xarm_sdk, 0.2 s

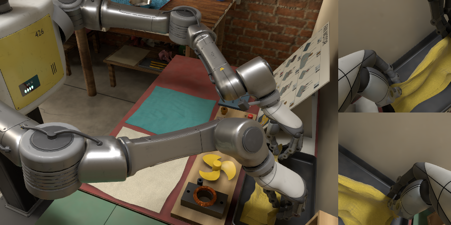R 866 -84 72, 4 5 -100, 100 3 4, 0, tips 18 46 132, 25 61 135, 6 61 135, -11 56 131. L 846 95 68, 2 -6 -100, -99 14 -3, 0, tips 18 -46 132, 26 -61 135, 7 -63 134, -11 -58 131. Base. Camera 786 -561 677, -30 72 -63, 92 39 1
right.set_servo_cartesian([866.2, -84.0, 72.2, 177.8, -3.0, 92.1])
right.set_gripper_position(0)
right.move_thumb(17.9, 45.7, 132.0)
right.move_index(25.4, 60.5, 135.0)
right.move_middle(6.3, 61.2, 135.4)
right.move_ring(-11.0, 55.9, 131.1)
left.set_servo_cartesian([845.6, 94.7, 67.6, -178.2, -3.0, -97.9])
left.set_gripper_position(1)
left.move_thumb(17.9, -45.7, 132.0)
left.move_index(25.5, -61.5, 135.3)
left.move_middle(6.7, -62.5, 134.3)
left.move_ring(-11.4, -57.7, 131.2)
base.move(0.0, 0.0, 0.0)

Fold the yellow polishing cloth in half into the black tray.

right.set_servo_cartesian([873.4, -84.7, 64.0, 178.3, -2.9, 92.0])
right.move_thumb(19.0, 60.1, 126.1)
right.move_index(23.1, 49.0, 130.3)
right.move_middle(5.8, 54.4, 132.0)
right.move_ring(-11.0, 55.8, 131.2)
left.set_servo_cartesian([852.9, 96.1, 60.5, -178.3, -3.1, -98.4])
left.set_gripper_position(0)
left.move_thumb(18.9, -59.6, 126.1)
left.move_index(23.2, -50.1, 131.0)
left.move_middle(6.4, -58.1, 132.4)
left.move_ring(-11.4, -57.1, 131.0)
